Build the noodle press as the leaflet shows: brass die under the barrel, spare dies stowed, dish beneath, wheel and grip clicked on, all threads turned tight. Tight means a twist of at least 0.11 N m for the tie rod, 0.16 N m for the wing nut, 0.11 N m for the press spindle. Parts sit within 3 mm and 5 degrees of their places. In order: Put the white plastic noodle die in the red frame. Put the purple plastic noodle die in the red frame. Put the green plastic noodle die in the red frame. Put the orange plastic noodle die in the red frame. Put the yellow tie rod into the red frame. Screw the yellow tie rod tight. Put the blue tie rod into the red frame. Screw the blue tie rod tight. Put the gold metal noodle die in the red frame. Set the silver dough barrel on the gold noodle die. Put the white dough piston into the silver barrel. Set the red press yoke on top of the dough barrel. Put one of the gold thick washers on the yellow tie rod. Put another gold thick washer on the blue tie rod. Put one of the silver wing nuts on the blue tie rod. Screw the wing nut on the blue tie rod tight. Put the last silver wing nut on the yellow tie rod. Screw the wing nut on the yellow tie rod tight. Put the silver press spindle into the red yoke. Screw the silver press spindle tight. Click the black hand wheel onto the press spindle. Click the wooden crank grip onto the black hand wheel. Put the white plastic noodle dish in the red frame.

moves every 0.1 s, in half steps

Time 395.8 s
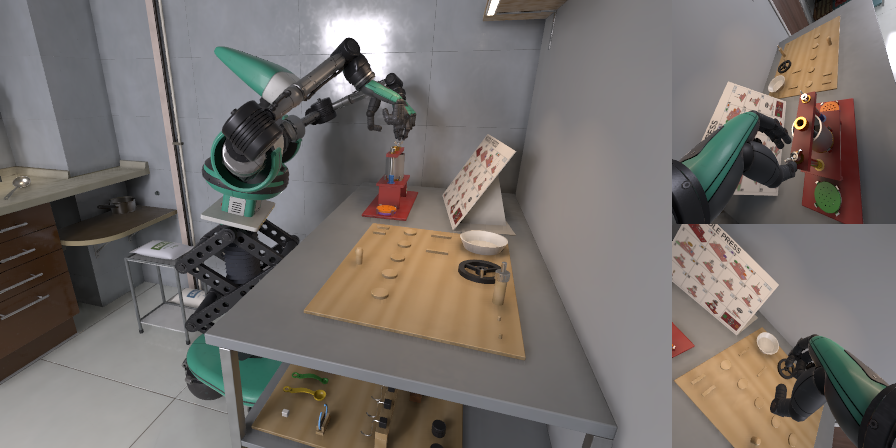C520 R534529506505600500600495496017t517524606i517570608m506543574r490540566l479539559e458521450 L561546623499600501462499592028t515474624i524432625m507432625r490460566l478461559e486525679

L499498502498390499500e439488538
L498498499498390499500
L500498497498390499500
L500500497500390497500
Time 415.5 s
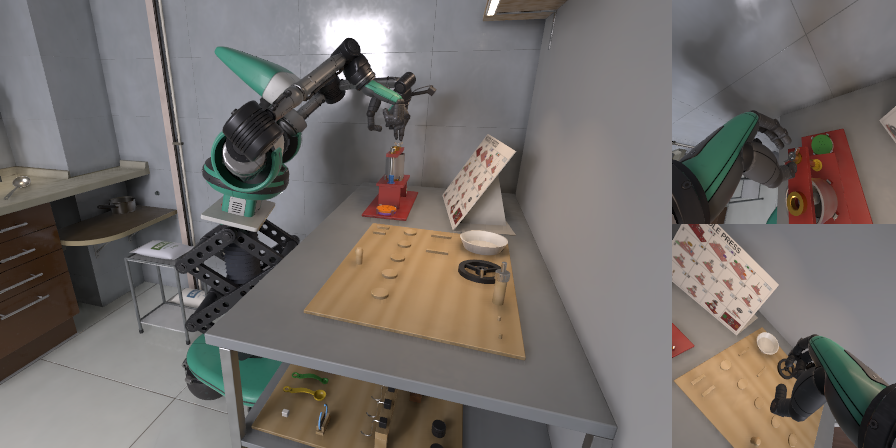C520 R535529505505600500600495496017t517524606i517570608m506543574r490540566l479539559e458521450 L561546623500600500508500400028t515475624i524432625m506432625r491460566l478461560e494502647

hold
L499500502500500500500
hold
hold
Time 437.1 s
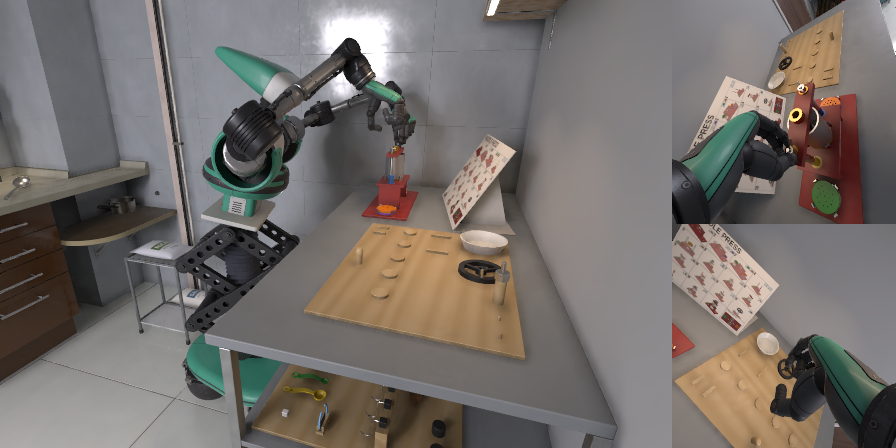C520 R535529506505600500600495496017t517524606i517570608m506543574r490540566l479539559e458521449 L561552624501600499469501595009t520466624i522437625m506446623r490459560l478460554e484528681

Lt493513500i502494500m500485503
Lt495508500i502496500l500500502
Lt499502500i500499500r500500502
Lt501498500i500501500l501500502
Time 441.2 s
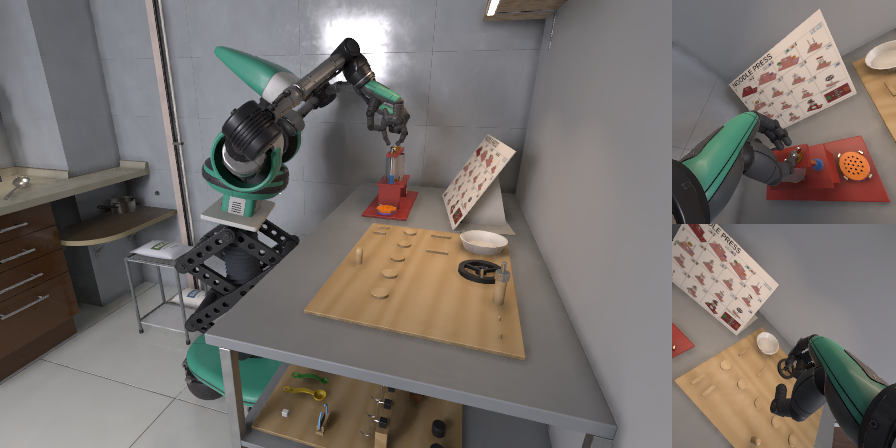C520 R534529506505600500600495496017t517524606i517570608m506543574r490540566l479539559e458521449 L550547593500600500400500493015t516466622i523436624m506436624r490460564l479461558e485507668

L500502500500450500500t499504502i501499501m500500501r500500501l500500501
L498516499500468500500t499502502i501502501m500502501
L498532499500490500500
L499530502500510500500t500495500i500506500m500505500
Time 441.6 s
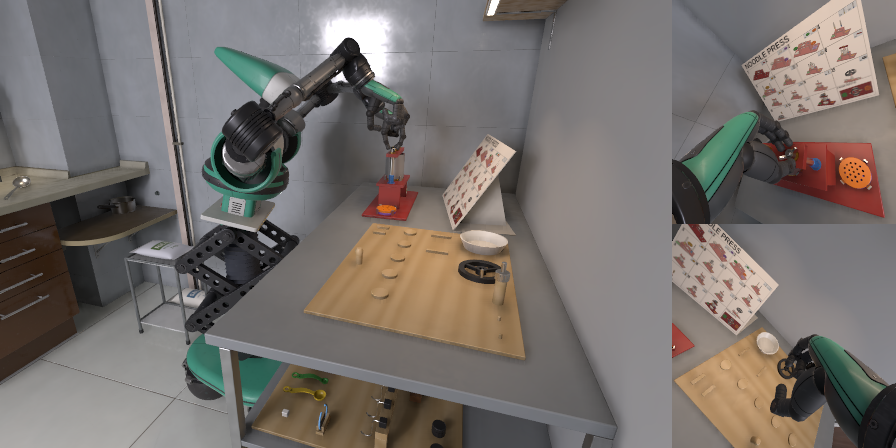C520 R534529505505600500600495496017t517524606i517570608m506543574r490540566l479539559e458521450 L550551592500600500403500476017t515469624i524437626m506437625r490460566l479461560e487505663

L500516503500526500500t500495500i500506500m500505500
L502504501500548500500t500495500i500506500m500505500e486522538
L500502500500568500500t500500499i500506500m500505500
L499500502500578500500t500498499i499502499m500501500
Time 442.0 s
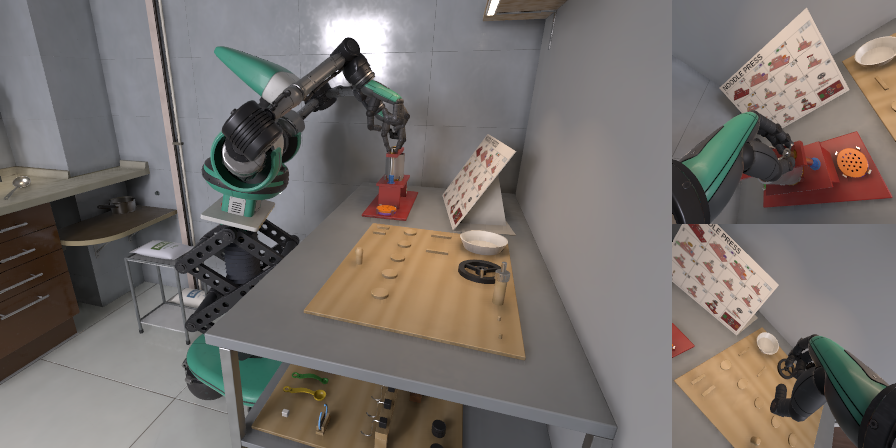C520 R534528505505600500600495496017t517524606i517570608m506543574r490540566l479539559e458521450 L550552593500600500401500513010t515467624i525442627m506443625r490460566l479461560e485510670

L499500502500582500500t502480493i497510496m500507496r500500499l500500499
L498500499500582500500t504463483i496520491m499514492r500500497l501500497e494542532
L498500499500582500500t506454472i495528486m499519489
L495500496500582500500i494530485m499513492r500500497l501499497
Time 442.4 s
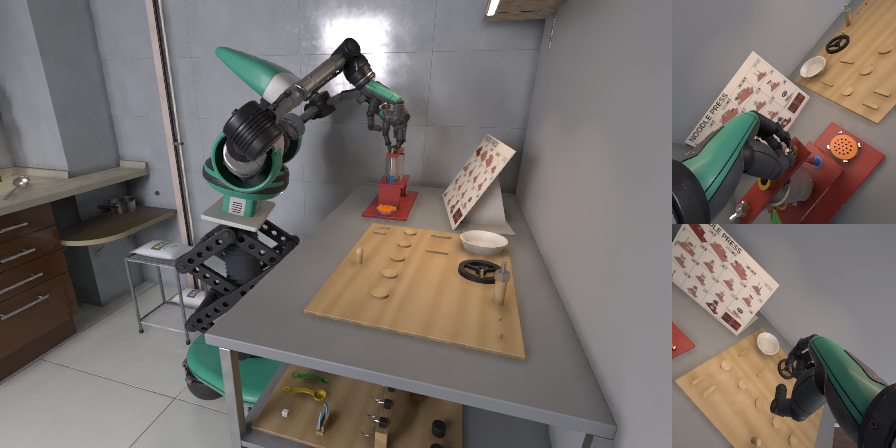C520 R535529506505600500600495496017t517524606i517570608m506543574r490540566l479539559e458521450 L551553594500600501423500564000t519462624i524438627m505458617r490460563l479461557e484519677

L494500492499578502500t503457474i493532484m500507496r500500497
L495500491499552502500i495534483m500502500r500500497l500500498
Lt498459475i496533485m500502500r500500497l500500498
hold
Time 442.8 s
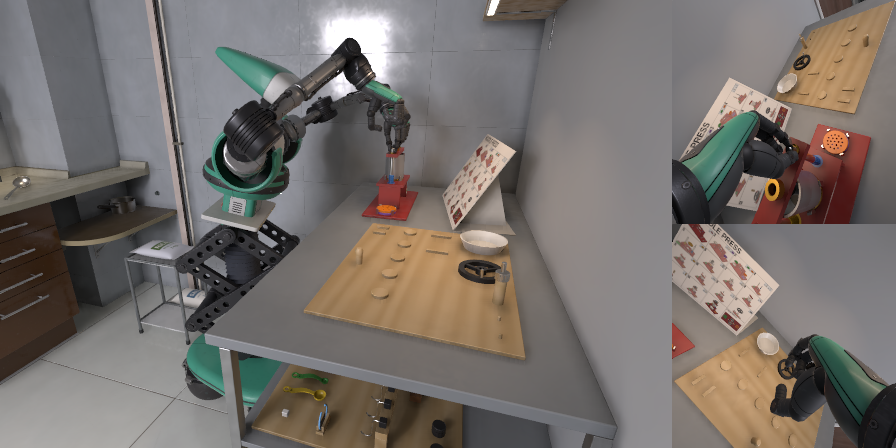C520 R535529506505600500600495496017t517524606i517570608m506543574r490540566l479539559e458521450 L551552594501600500444501583000t524461623i522437627m505462615r491460559l479460554e486524678

Lt495458474i496533485m500502499r500499497l500499498
L490500487t498468483i498527489r500499498
Lt497488496i500510497m500499500r500500501l500501500
L492500488502504501500t501501500i501500500m500498501l500501501
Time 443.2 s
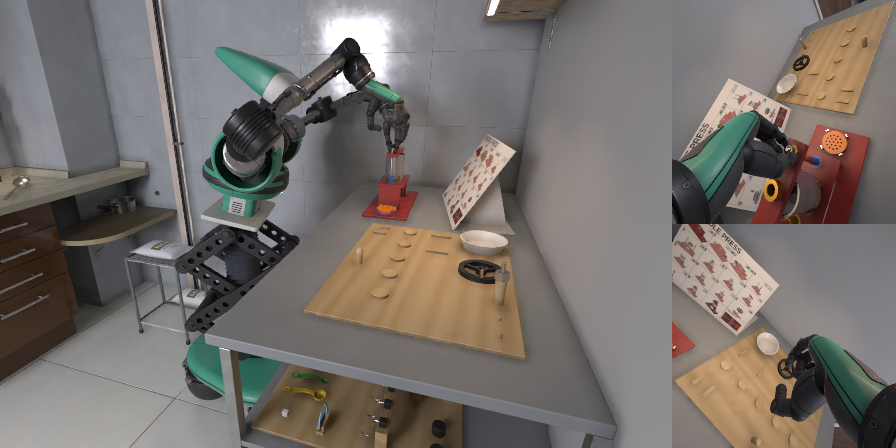C520 R534529506505600500600495496017t517524606i517570608m506543574r490540566l479539559e458521450 L551552594501600500445501583000t522462624i519436627m505462615r491460559l479460553e486524678

Lt502501500i502499500m500497501
Lt501501499i501498500m500497501
Lt500500499i501497500m500497501
Lt499504500i502494500m500491503r500500501l500500501
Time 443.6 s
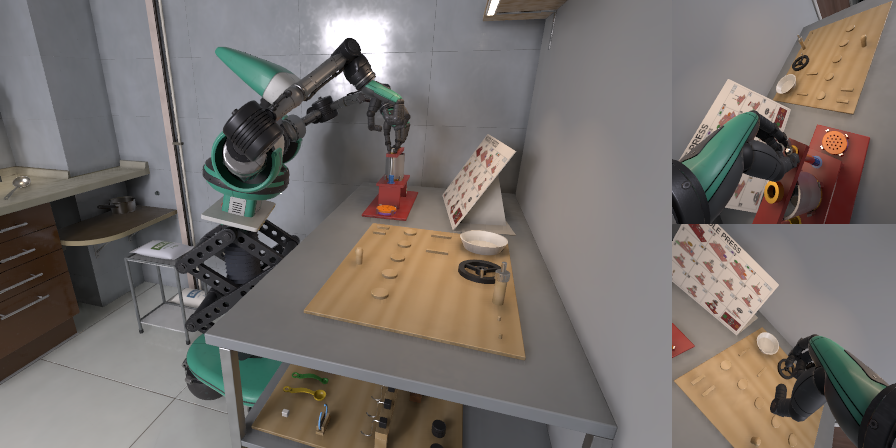C520 R535529506505600500600495496017t517524606i517570608m506543574r490540566l479539559e458521450 L551553594501600500445500584004t524465624i519436627m505458616r491460559l478460554e487524677

Lt495510500i502489499m500480506r500500503l500500503
Lt492511500i503491498m501479507r500500504l500500504
Lt494506500i504496498m501480507r499500504l501501504
Li503501499m502480507
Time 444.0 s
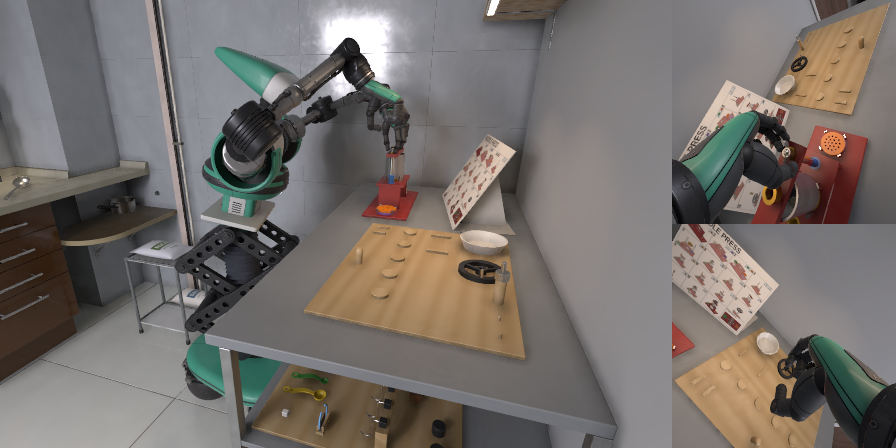C520 R534529506505600500600495496017t517524606i517570608m506543574r490540566l479539559e458521450 L550553593500600500446500584031t517476624i524426625m506435624r490460564l479461558e487523677

Lt498499501i501504501m501491503r500500502
Li500505501m500499501l500500501
Lt499499500r500500501
Li500503500
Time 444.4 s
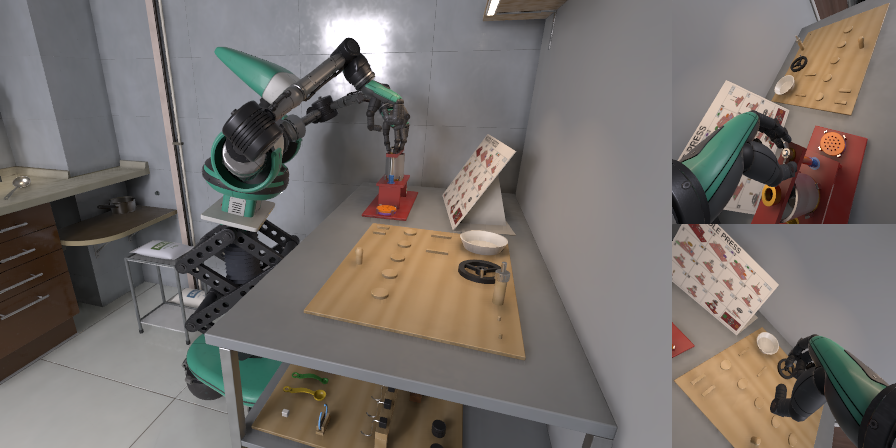C520 R534529505505600500600495496017t517524606i517570608m506543574r490540566l479539559e458521450 L550553592500600500446500584029t515474624i524430626m506431626r490460566l479461560e487523677

L500498500
Li499503499
L500494500m500501500
L499488502e498488496
L499480502
L499476502i500503499
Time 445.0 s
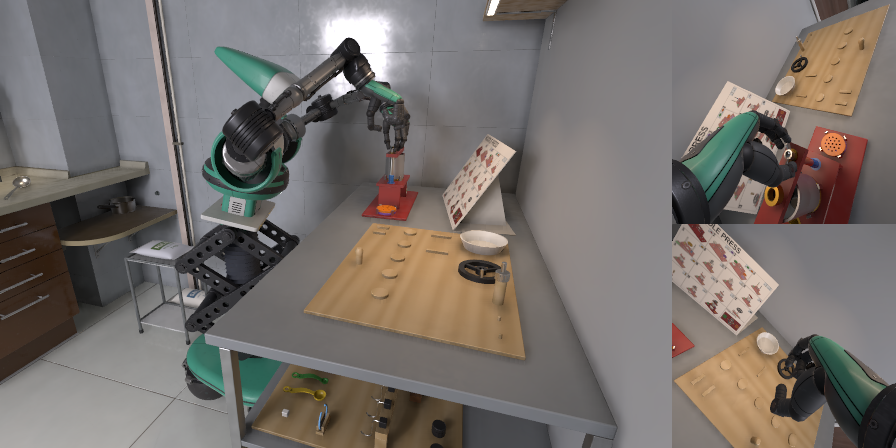C520 R534529505505600500600495496017t517524606i517570608m506543574r490540566l479539559e458521450 L550550592500600500446500584029t515475624i524430626m506432626r490460566l479461560e487522677

L499476502i500504499
L499476502
L500484500i500499500
Li500498501
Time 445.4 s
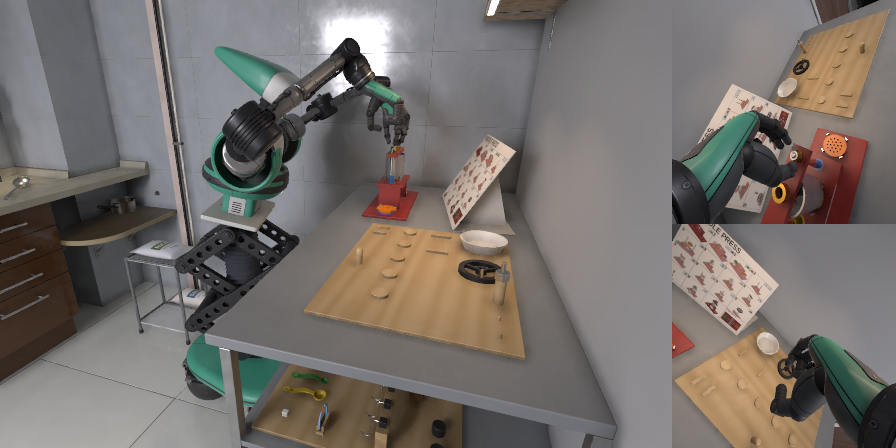C520 R534529506505600500600495496017t517524606i517570608m506543574r490540566l479539559e458521450 L550546593500600500446500584027t515474624i524433625m506432626r490460566l479461560e487521676

hold
hold
L500490500t500506500i500495500m500494500
L500480500t500508500i500492500m500492500
L500474500t500507500
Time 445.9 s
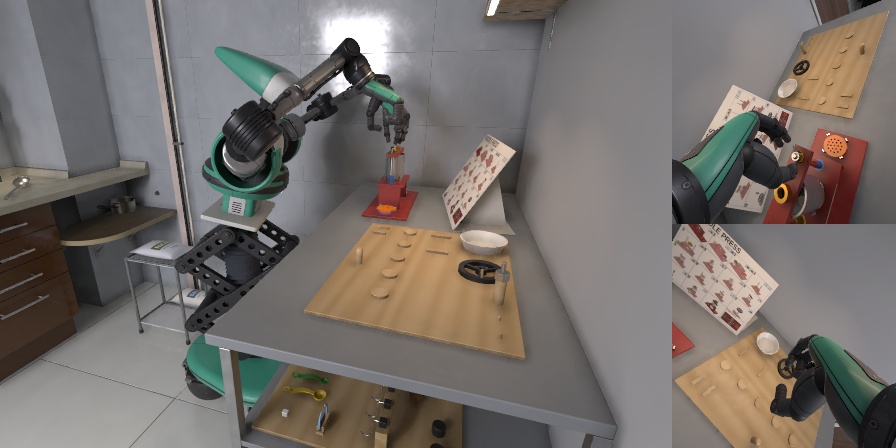C520 R534529506505600500600495496017t517524606i517570608m506543574r490540566l479539559e458521450 L550544593500600500446500584037t515479624i524427626m506427626r490460566l479461560e487520675

L500476500
L497484500
hold
hold
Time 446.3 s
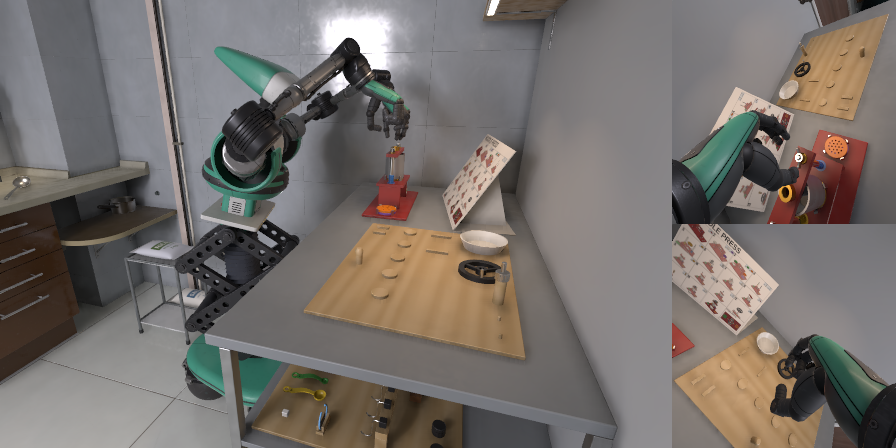C520 R534529506505600500600495496017t517524606i517570608m506543574r490540566l479539559e458521450 L550541593500600500446500584044t515482624i524424626m506424626r490460566l479461560e487519675

hold
B500497496
B498489484
B496477468
B493466453
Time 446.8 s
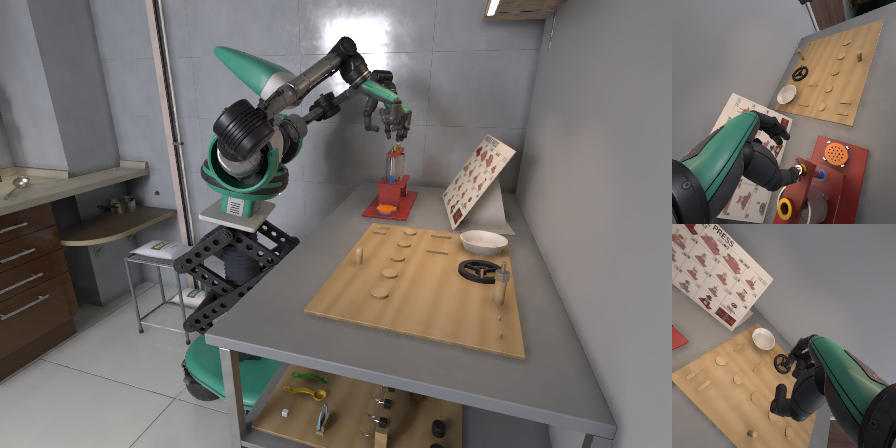C520 R531528498505600499599495491017t517524606i517570608m506543574r490540566l479539559e451521444 L551541584500600499449501586044t515482624i524424626m506424626r490460566l479461560e491519667

B491457440
L498498490 B489452432
B489450429
B489452432
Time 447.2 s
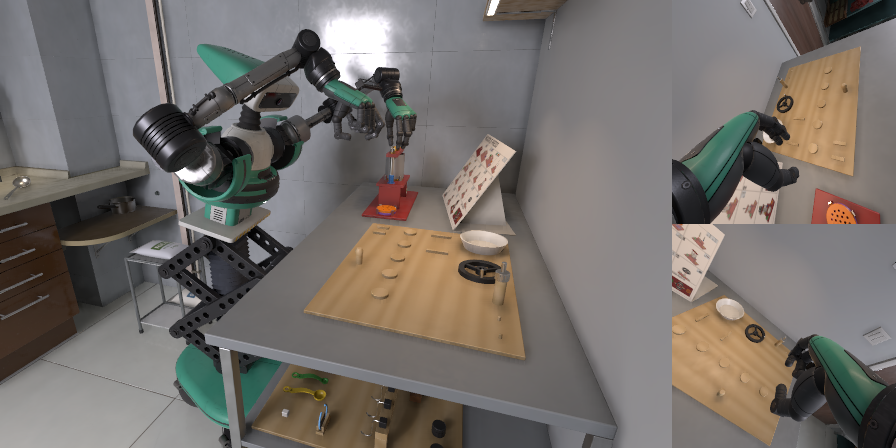C520 R509529458505600499596495473017t517524606i517570608m506543574r490540566l479539559e422521421 L545541539500600500466500594044t515482624i524424626m506424626r490460566l479461560e502519634

B490457438
B493465450
B496475465
B498487482
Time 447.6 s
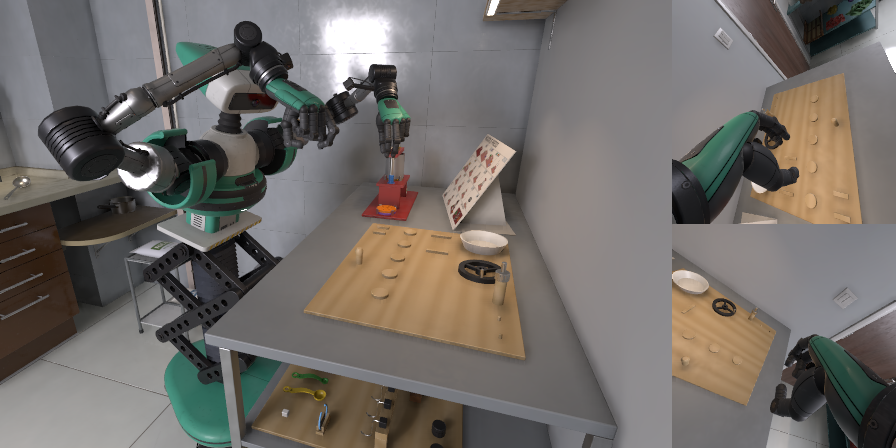C520 R487529431505600498591494459017t517524606i517570608m506543574r490540566l479539559e396521408 L534541506501600501480499598044t515482624i524424626m506424626r490460566l479461560e506519607

B500492488
B503486480
B506474464
B507464449
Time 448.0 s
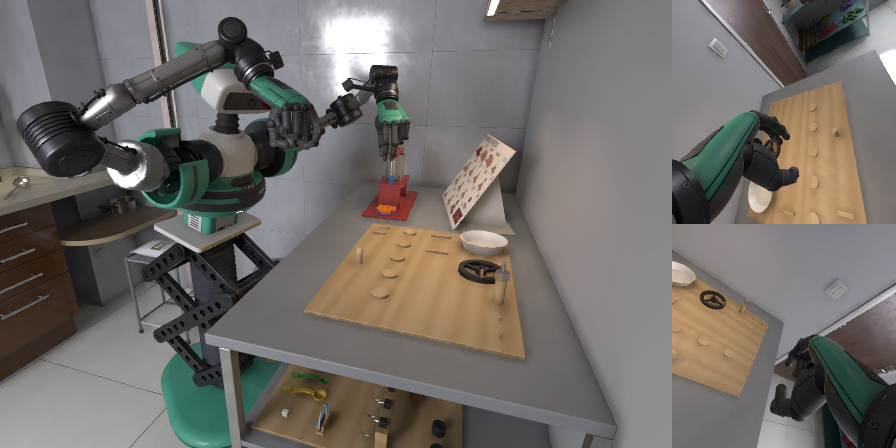C520 R480528423504600496588495454017t517524606i517570608m506543574r490540566l479539559e386521403 L532541495500600499487501599044t515483624i524424626m506424626r490460566l479461560e509519594

B508456437
B508451431
B509450430
B508453433
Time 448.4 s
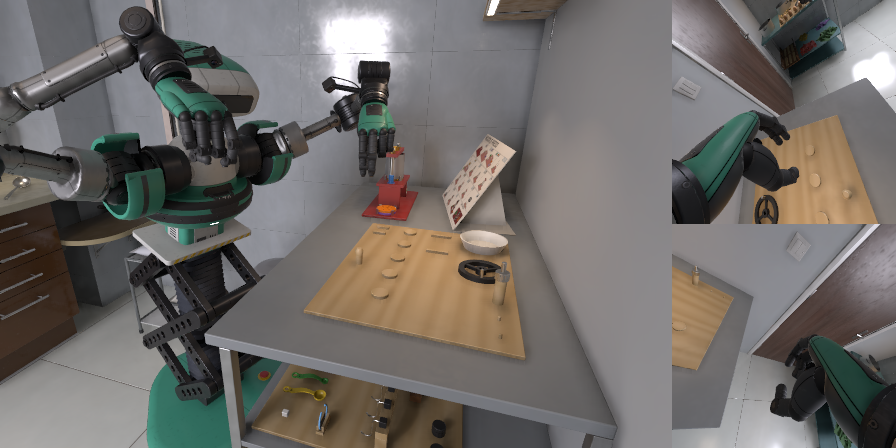C520 R451529390504600497578495438017t517524606i517570608m506543574r490540566l479539559e356521390 L515541451500600500506500600044t515483624i524424626m506424626r490460566l479461560e512519554

B507458440
B506467452
B505478468
hold
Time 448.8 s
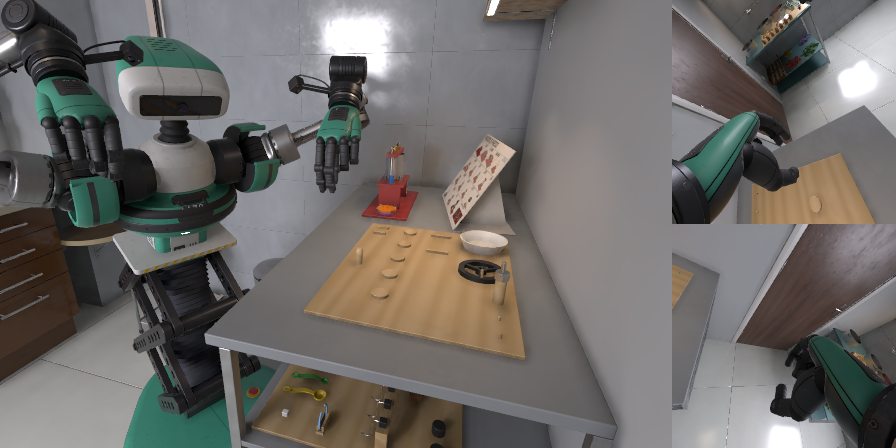C520 R425529370504600497568495427017t517524606i517570608m506543574r490540566l479539559e332521384 L497541421501600501520499598044t515483624i524424626m506424626r490460566l479461560e510519525

hold
hold
hold
hold
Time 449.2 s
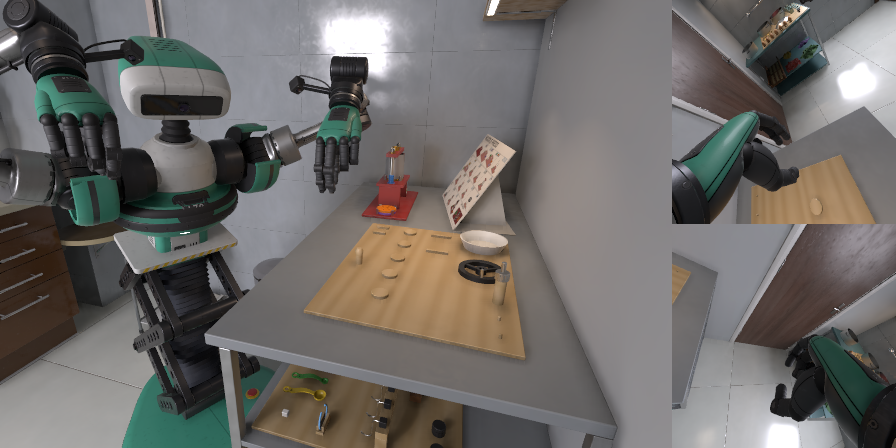C520 R426528371503600496568495427017t517524606i517570608m506543574r490540566l479539559e332521384 L498541422500600500520500598044t515483624i524424626m506424626r490460566l479461560e510519524

hold
hold
hold
L530512504500486500500
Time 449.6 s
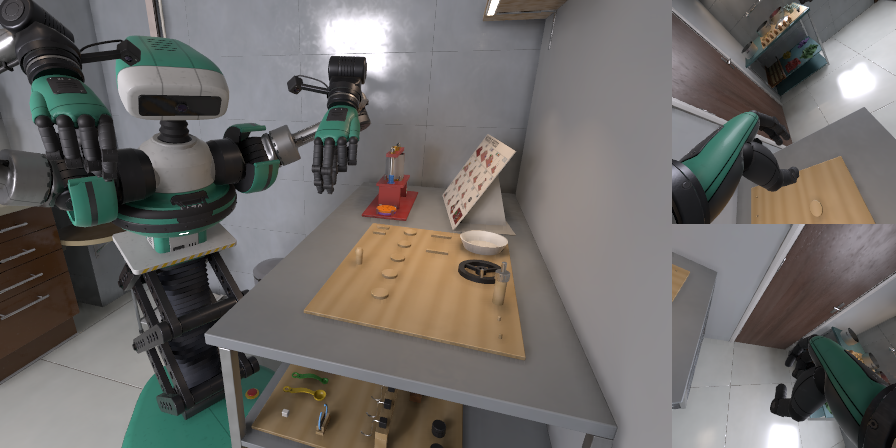C520 R425529371504600496568495427017t517524606i517570608m506543574r490540566l479539559e331521384 L498541422500600500520500598044t515483624i524424626m506424626r490460566l479461560e510519524

L561524505500472500500
L587534505500460500500
L599540507500454500500
L603542508500452500500e501510517
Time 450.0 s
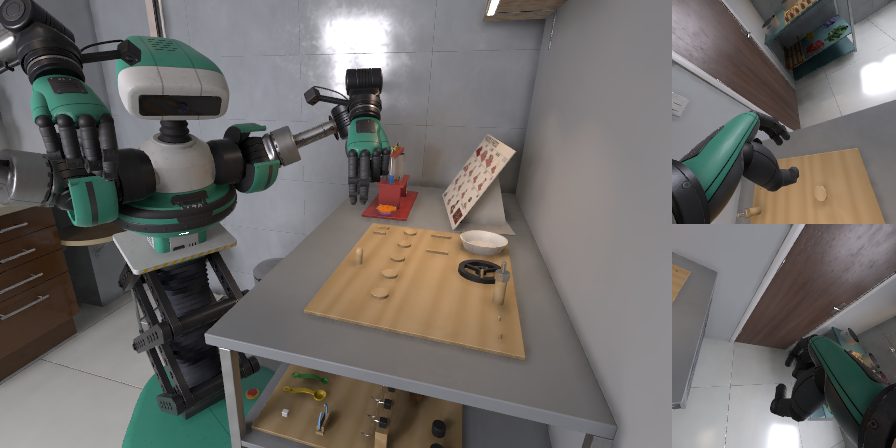C520 R425529371504600496568495427017t517524606i517570608m506543574r490540566l479539559e332521384 L514548423500600500494500600044t515483624i524424626m506424626r490460566l479461560e511522528

L603542508498452499500e501506511
L603540508498452499500
L603540508498452499500
L603542508501452498500
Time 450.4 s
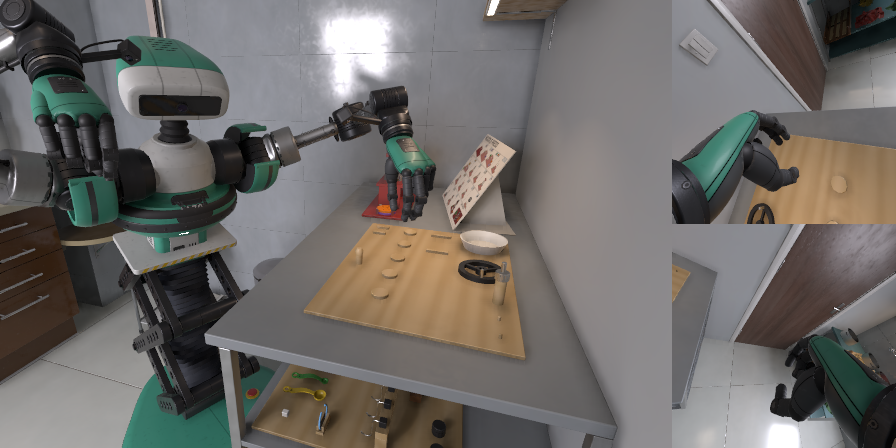C520 R425529371504600496568495427017t517524606i517570608m506543574r490540566l479539559e332521384 L535556424499600500461500592044t515483624i524424626m506424626r490460566l479461560e512524529

L603542508501450498500
L601542507498450499500e503500474
L603540505498452499500
L603538505500452497500
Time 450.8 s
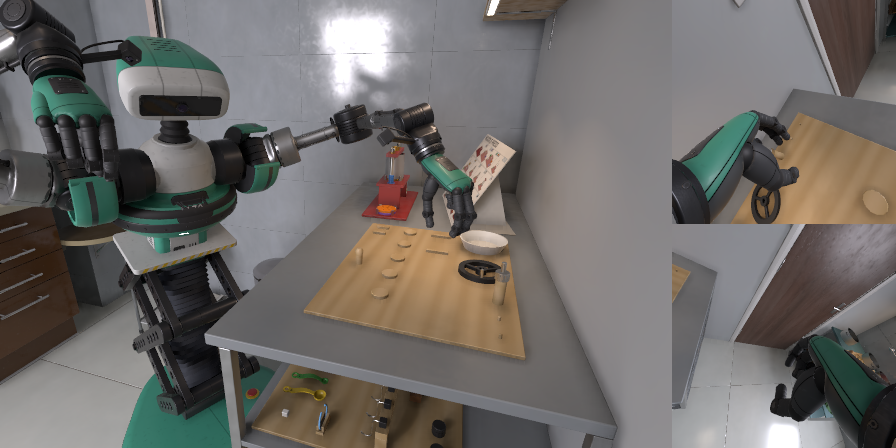C520 R425529371504600496568495427017t517524606i517570608m506543574r490540566l479539559e332521384 L556565426499600500432500573044t515483624i524424626m506424626r490460566l479461560e512525524

L603542508501450498500
L604542506500450497500
L601540507500452497500
L591536506500458497500
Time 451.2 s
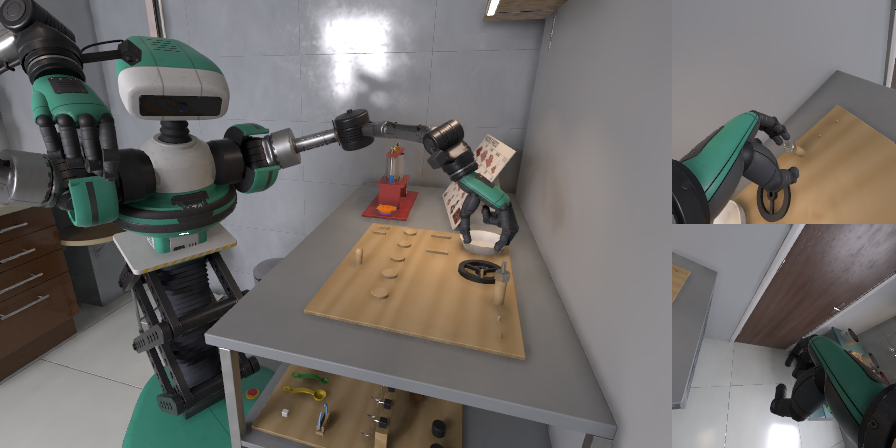C520 R425529371504600496568495427017t517524606i517570608m506543574r490540566l479539559e332521384 L578574427499600500411499546044t515483624i524424626m506424626r490460566l479461560e513528513

L576530503498464499500
L546516502498478499500
Le495498481
L501498498
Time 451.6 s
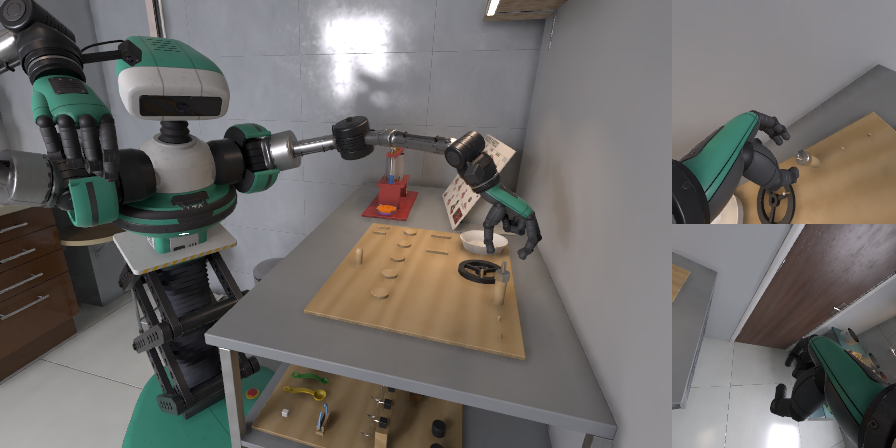C520 R426529371503600496568495427017t517524606i517570608m506543574r490540566l479539559e332521384 L588578428499600500405499530044t515483624i524424626m506424626r490460566l479461560e512531503

hold
hold
hold
hold
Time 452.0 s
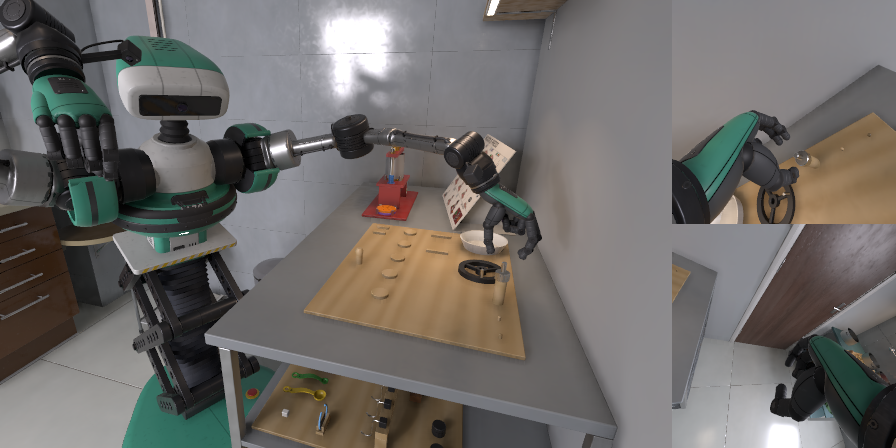C520 R425529371504600496568495427017t517524606i517570608m506543574r490540566l479539559e332521384 L588578428500600499405500530044t515483624i524424626m506424626r490460566l479461560e512530503

L497514497
L494530495501500498500
L495542496
L498544499
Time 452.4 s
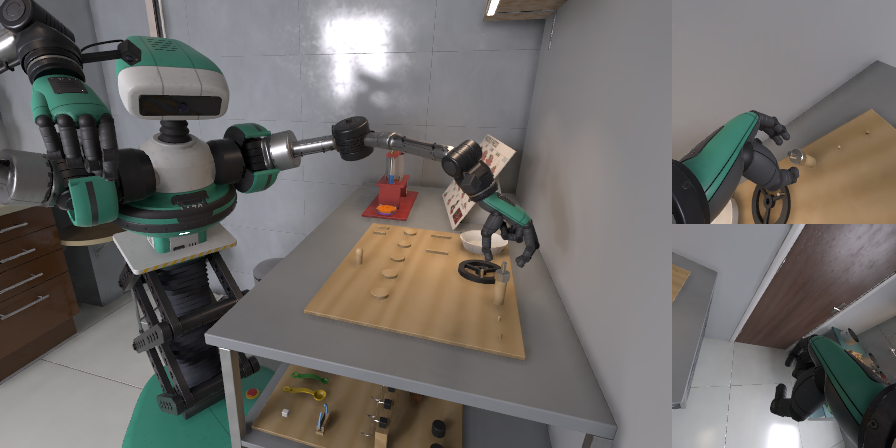C520 R425529371504600496568495427017t517524606i517570608m506543574r490540566l479539559e332521384 L587583427501600500405501531044t515483624i524424626m506424626r490460566l479461560e512532503

L500544500
L500538500
L498524499
hold
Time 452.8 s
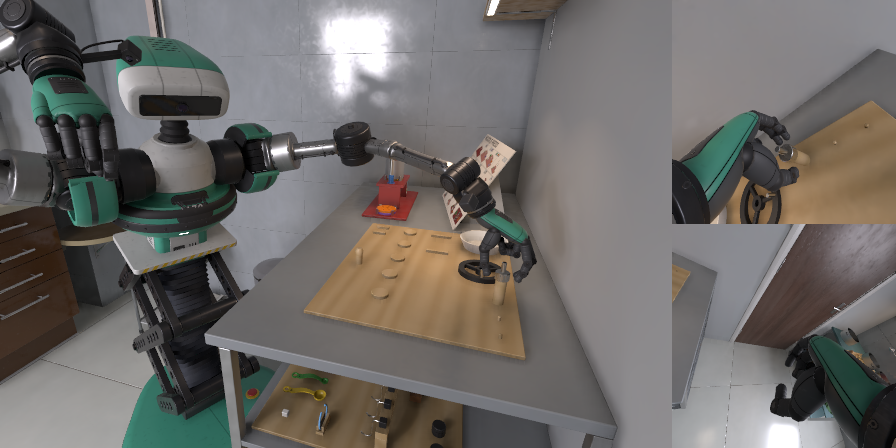C520 R425529371504600496568495427017t517524606i517570608m506543574r490540566l479539559e332521384 L587591427500600500405500530044t515483624i524424626m506424626r490460566l479461560e513535503

hold
Lt500496500i500503500m500504500
Lt500491500i500509500m500509500
Lt500488500i500513500m500513500
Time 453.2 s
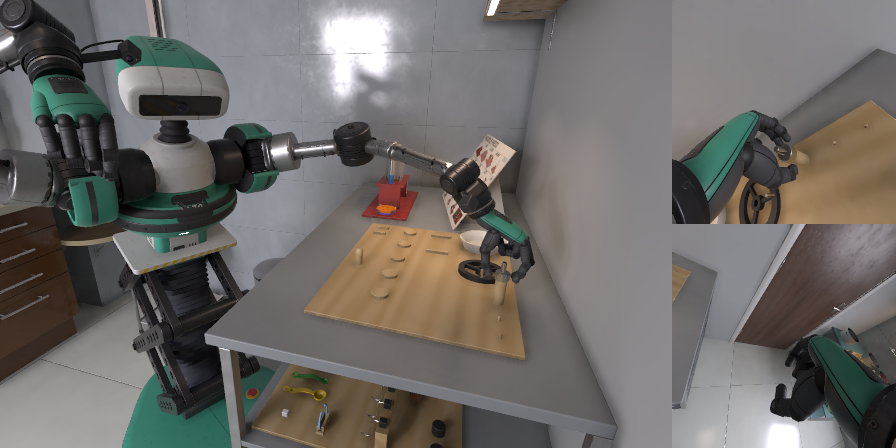C520 R425529371504600496568495427017t517524606i517570608m506543574r490540566l479539559e332521384 L587591427501600500405501530032t515476624i524430626m506430626r490460566l479461560e513535503

Lt500497499i500502499m500502499
Lt501491498i499504499m500505498r500499499l500499499
Lt501487496i499506498m500506497r500500497l501500497
Lt501487497r500500497l501500497
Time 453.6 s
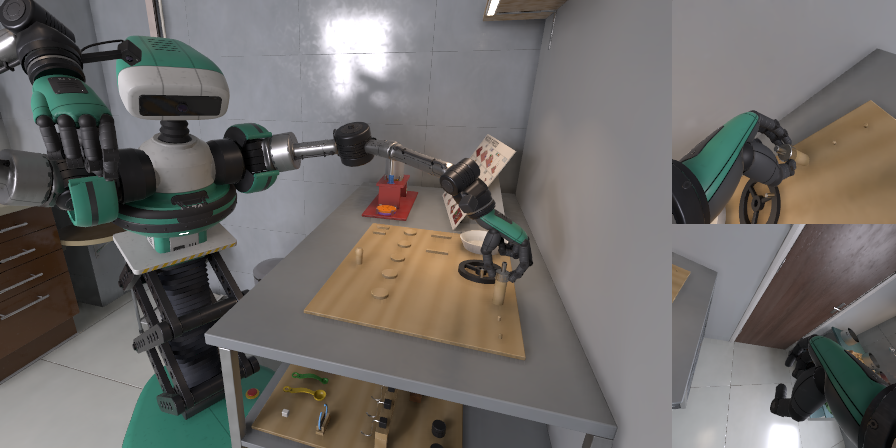C520 R425529371504600496568495427017t517524606i517570608m506543574r490540566l479539559e332521384 L587591427501600500405500530022t515471623i523434625m506434625r490460564l479461558e513535503

Lm500506498r500500497l501500497
Lt501488497m500507498r500500497l501500497
Lt501487497i499506499r500500497
Lm499508498r500500497l500500498
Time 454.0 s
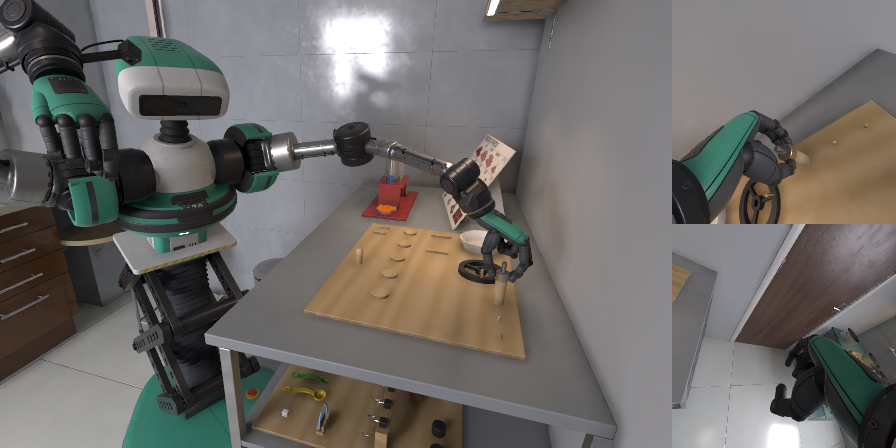C520 R425529371504600496568495427017t517524606i517570608m506543574r490540566l479539559e332521384 L587591427501600500405501530021t515471624i523435625m507434625r490460560l479461554e513535503

Lt501486496i499507498r500499497l500500498
Lm500508497l500499498
Lt501485496
Lm500508497r499499499l500499499
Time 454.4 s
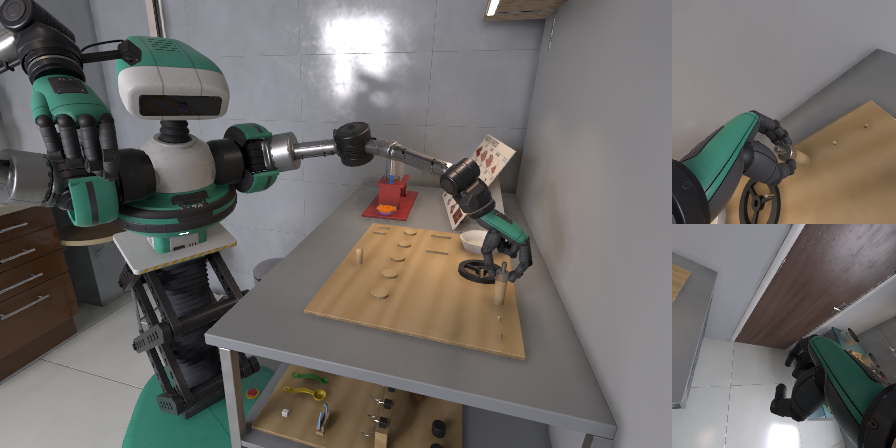C520 R425529371504600496568495427017t517524606i517570608m506543574r490540566l479539559e332521384 L587591427501600500405501530021t515471624i523435625m506435625r490459557l479460552e513535503

Lt501484495l500499499
Lr500499499
hold
Lt501483495i499507498m500509497r500499499l500499499
L500488500i499508498r499499499
L500468500m500509496
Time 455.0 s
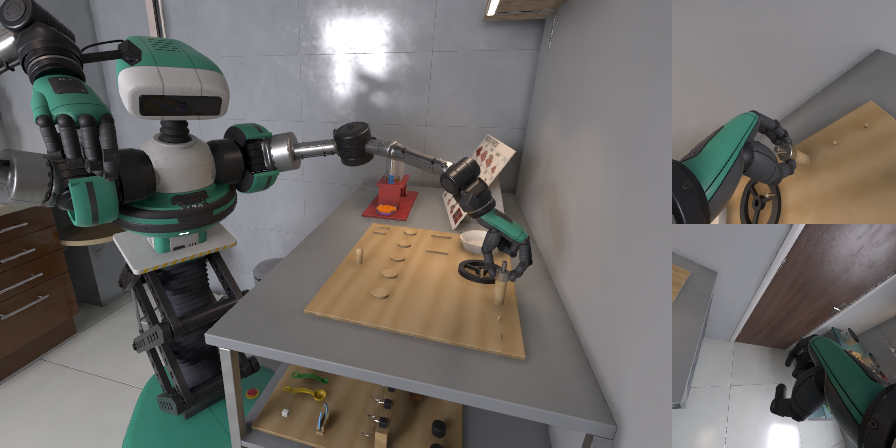C520 R426529371503600496568495427017t517524606i517570608m506543574r490540566l479539559e332521384 L587590427501600500405500530021t515470624i524435625m507435625r490458556l478458551e513535503

L498448499t501482495r500499500
L497440500
L497440500e494476495
L499440502e494474492
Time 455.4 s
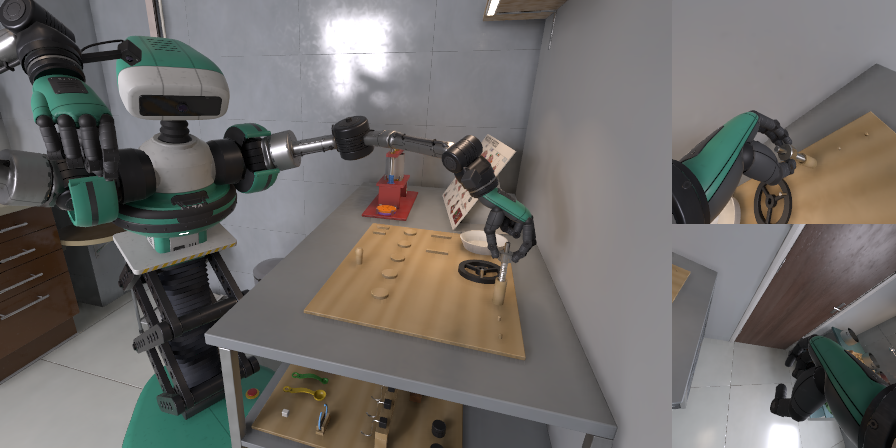C520 R425529371504600496568495427017t517524606i517570608m506543574r490540566l479539559e332521384 L587578427501600500405501530021t515470624i524435625m507435625r490457556l478458551e512531503

L482442500502496501500e491470505
L450444500500492500500e494460526
L423444501500488500500
L408442504500484500500
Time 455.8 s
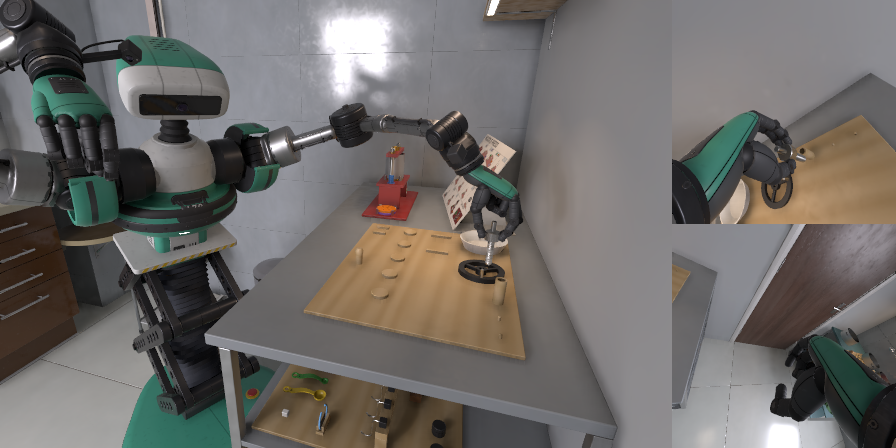C520 R426529371503600496568495427017t517524606i517570608m506543574r490540566l479539559e331521384 L576567427501600500403501524021t515470624i524435625m507435625r490457556l478458551e511524507

L402440501500484500500
L401440500502484501500
L399440502500484503500
L398440500500484503500e479458509
